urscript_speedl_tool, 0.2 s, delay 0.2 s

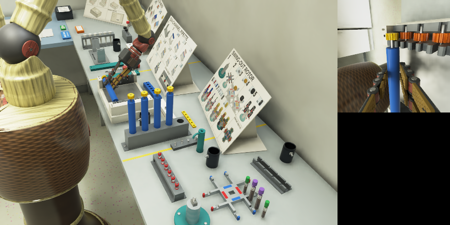R -257 787 1308, -61 69 -39, 63 72 27, 27. Base. Camera 886, 2 59 81, 100 -3 0

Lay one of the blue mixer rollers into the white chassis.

speedl(in_tool([0.000, -0.002, 0.004, 0.00, 0.00, 0.00]), a=5)
rq_move(175)
set_base([0.000, 0.000, 0.00])
